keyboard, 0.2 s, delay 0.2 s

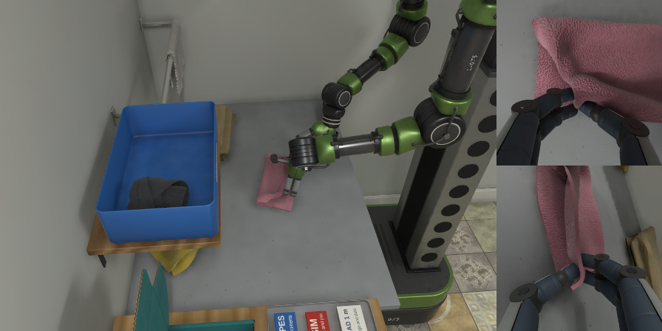R 140 962 1076, -75 61 -23, -66 -71 25, 0, tips 0 -6 141, 12 7 144, -12 6 144. L 103 965 918, -17 99 4, 24 0 97, 0, tips 0 7 142, 12 -10 145, -12 -8 145. Base. Camera 1001, -2 68 73, 100 3 0

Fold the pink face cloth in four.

R> a17 r15 w4 l1 L> a17 r17 w4 j1
